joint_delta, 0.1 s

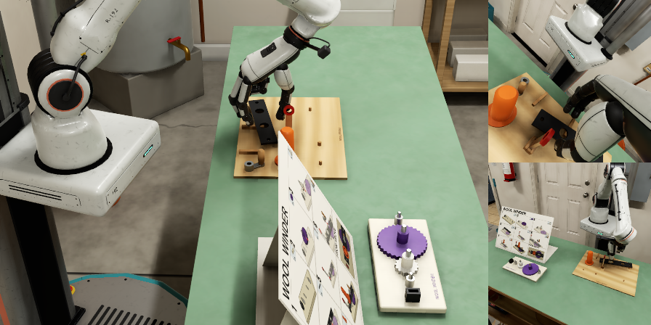R joints -42 37 89 -28 110 155, 399 320 63, 0 0 -100, -87 -48 0, 56, tips 21 28 176, 34 105 178, 9 105 177, -14 57 93, -31 55 85. Torso joints 542. Base. Camera 879 -1083 981, -29 76 -58, 94 34 -2

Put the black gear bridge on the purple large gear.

R501503499501498501500t500500500i500500500r500500499l500500500 B500500500
